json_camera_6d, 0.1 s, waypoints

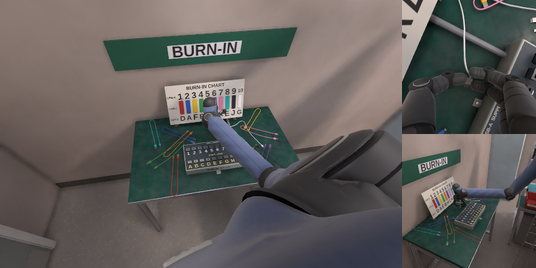R 123 -12 1192, 29 57 77, 50 60 -63, 4, tips 0 -15 159, 15 9 159, -15 14 161. Base. Head -35 50. Camera 951, 0 -64 -77
{"arm": {"position": [0.123, -0.012, 1.192], "rotation": [0.820, -0.561, 0.112, 0.495, 0.599, -0.629], "gripper": 0.004, "thumb": [0.000, -0.015, 0.159], "index": [0.015, 0.009, 0.159], "middle": [-0.015, 0.014, 0.161]}, "base": [0.000, 0.000, 0.000], "head": [-0.610, 0.874]}

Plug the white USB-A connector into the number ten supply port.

{"arm": {"position": [0.123, -0.017, 1.185], "rotation": [0.820, -0.561, 0.112, 0.495, 0.599, -0.630], "gripper": 0.000, "thumb": [0.000, -0.007, 0.154], "index": [0.015, 0.005, 0.156], "middle": [-0.015, 0.005, 0.156]}, "base": [0.000, 0.000, 0.001], "head": [-0.607, 0.873]}
